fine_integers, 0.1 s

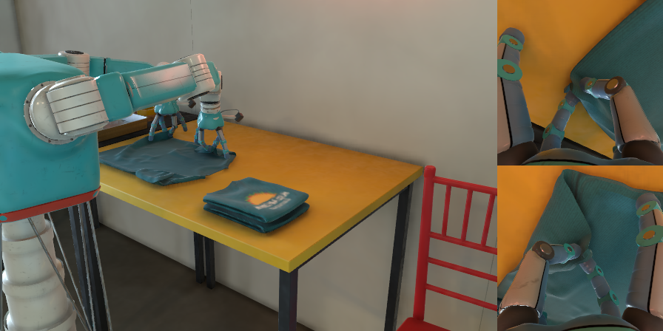R 587 -16 37, 7 10 -99, -100 4 -6, 1, tips 0 -8 120, 76 0 122, 0 7 119, -75 0 122. L 611 245 24, 0 1 -100, 4 -100 -1, 1, tips 0 8 122, 75 0 122, 0 -6 121, -76 0 122. Base. Camera -354 -1146 534, 65 67 -36, 71 -70 -1
58743,-1564,3714,-21051,21759,358,132,0,-803,12040,7569,0,12197,0,669,11920,-7503,0,12180,61086,24456,2381,-31354,-556,66,101,0,835,12176,7547,0,12167,0,-606,12118,-7558,0,12183,0,0,0

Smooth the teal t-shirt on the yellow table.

58587,-1561,3982,-21083,21679,168,0,0,-448,11826,7587,0,12195,0,224,11628,-7571,0,12175,61025,24426,2498,-31354,-555,63,0,0,141,11777,7579,0,12197,0,338,11611,-7582,0,12141,13,0,1
